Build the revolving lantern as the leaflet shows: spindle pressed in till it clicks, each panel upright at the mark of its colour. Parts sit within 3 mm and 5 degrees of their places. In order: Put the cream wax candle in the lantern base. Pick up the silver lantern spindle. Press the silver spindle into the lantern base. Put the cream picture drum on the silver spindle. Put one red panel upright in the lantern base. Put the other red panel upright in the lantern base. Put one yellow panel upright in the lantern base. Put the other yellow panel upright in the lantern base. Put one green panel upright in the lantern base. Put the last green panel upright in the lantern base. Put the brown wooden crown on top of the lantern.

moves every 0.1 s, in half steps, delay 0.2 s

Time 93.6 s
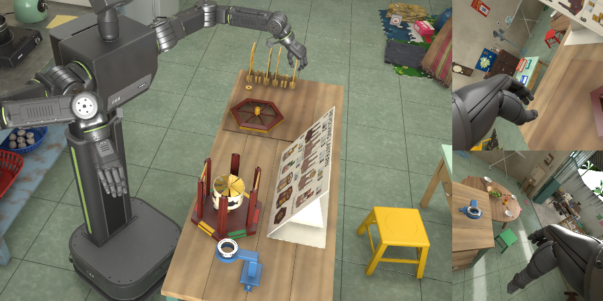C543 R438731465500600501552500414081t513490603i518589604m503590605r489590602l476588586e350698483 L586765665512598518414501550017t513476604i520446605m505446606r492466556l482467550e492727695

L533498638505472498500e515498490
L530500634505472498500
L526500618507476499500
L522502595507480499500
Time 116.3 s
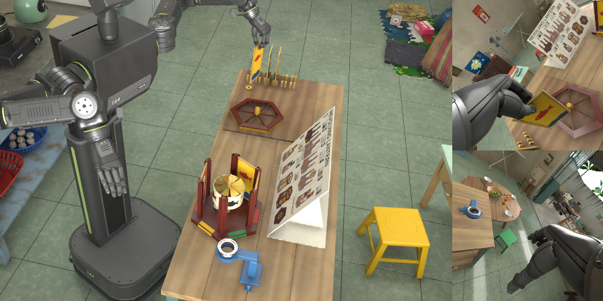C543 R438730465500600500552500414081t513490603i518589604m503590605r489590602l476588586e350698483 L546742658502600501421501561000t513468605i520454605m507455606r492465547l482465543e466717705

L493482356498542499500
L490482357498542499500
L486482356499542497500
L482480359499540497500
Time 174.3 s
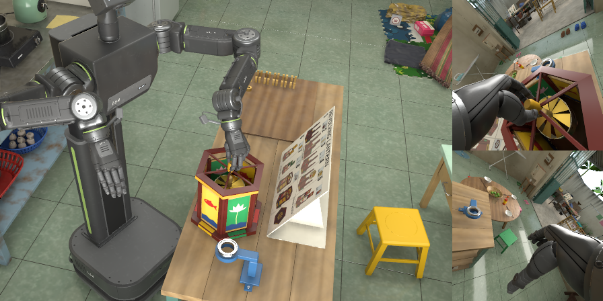C543 R438731465500600501552501414081t513490603i518589604m503590605r489590602l476588586e350698483 L517763514497600501457497590016t513476604i520447606m505448606r491465548l482466544e528712608

L499518502
L501516503
L500514504
L500510504
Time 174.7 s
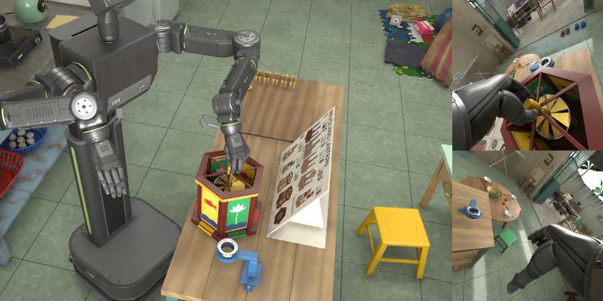C543 R438731465500600501552501414081t513490603i518589604m503590605r489590602l476588586e350698483 L517766514497600501457497590016t513476604i520447606m505448606r491465548l482466544e528713608

hold
hold
hold
Lt500496499i500503499m500501499
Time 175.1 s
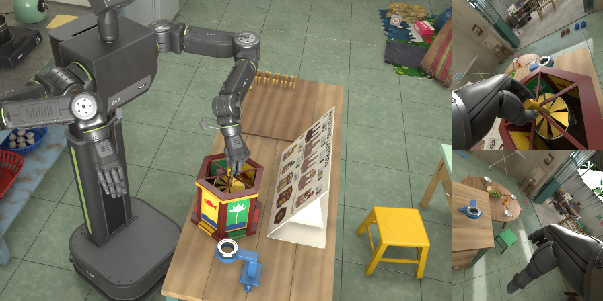C543 R438731465500600501552501414081t513490603i518589604m503590605r489590602l476588586e350698483 L517767514497600501457497590016t513477604i520447605m505448605r491465548l482466544e528714608

L500498504t501500500i500500501m500501500
L500496504t500501500i500499500m500499500
L500490504t500502500i500498500m500498500
L499476502t500502500i500498499m500497500
L498458504t500503500i500497500m500497500
L491434509t500508500i500491500m500490500r500500502l500501502
L483416516t499513500i500486500m500486500l501502502
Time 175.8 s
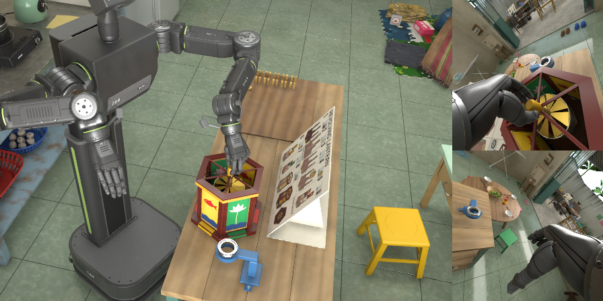C543 R438731465500600501552501414081t513490603i518589604m503590605r489590602l476588586e350698483 L517765514497600501457497590021t513479604i520445605m505445606r491465548l482466544e528714608

L471406525t499517500i500483500m500483500r500501505l501501504e498450512
L462408532t499512500m500488500e498448517
L461422536t500506500r500501504e496452516
L462440532r500500502l500500502
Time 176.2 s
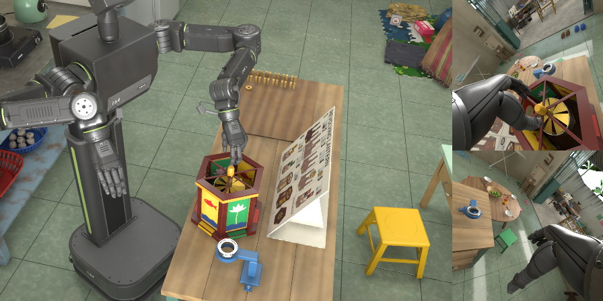C543 R438731465500600501552501414081t513490603i518589604m503590605r489590602l476588586e350698483 L513750517497600501457498590056t512495605i520426606m505427606r491466553l482467548e528705611

L471458525
L479472518r500500501
L488482514
hold
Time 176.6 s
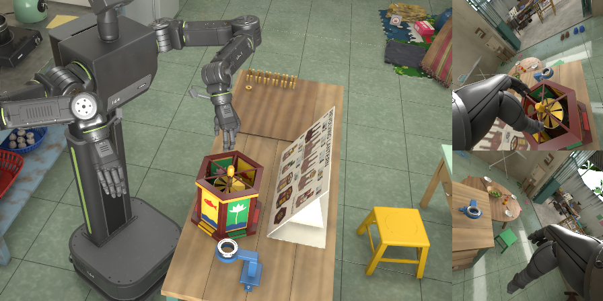C543 R438731465500600501552501414081t513490603i518589604m503590605r489590602l476588586e350698483 L508742521497600501457498590060t513497605i520425606m505425606r491466555l482467550e527701613

hold
hold
hold
hold
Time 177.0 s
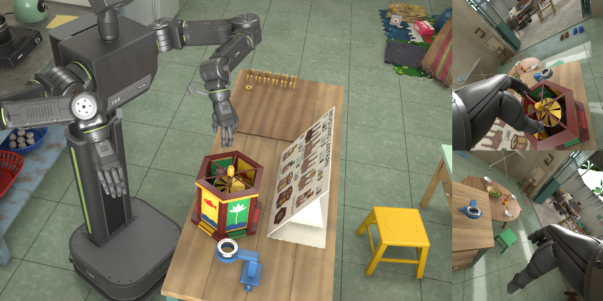C543 R438731465500600501552501414081t513490603i518589604m503590605r489590602l476588586e350698483 L507741522497600501457497590060t513497605i520425606m505425606r491466556l482467550e527700613

hold
hold
hold
hold
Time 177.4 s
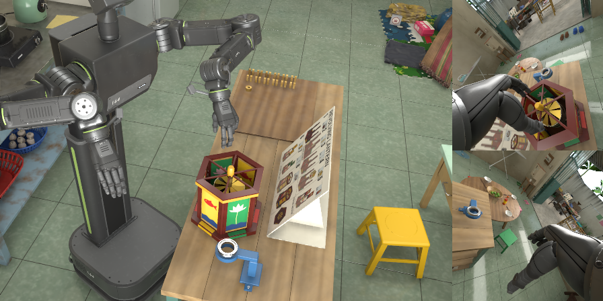C543 R438731465500600501552501414081t513490603i518589604m503590605r489590602l476588586e350698483 L507741522497600501457497590060t513497605i520425606m505425606r491466556l482467550e527700613

hold
hold
hold
hold
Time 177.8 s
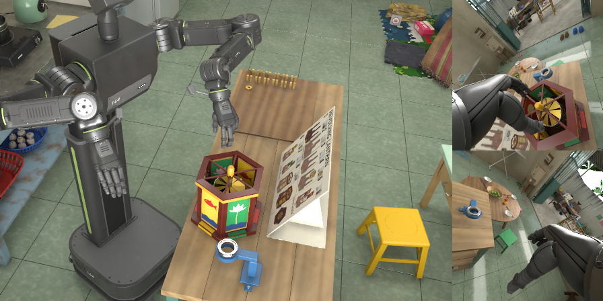C543 R438731465500600501552501414081t513490603i518589604m503590605r489590602l476588586e350698483 L507741522497600501457497590060t513497605i520425606m505425606r491466556l482467550e527700613

done
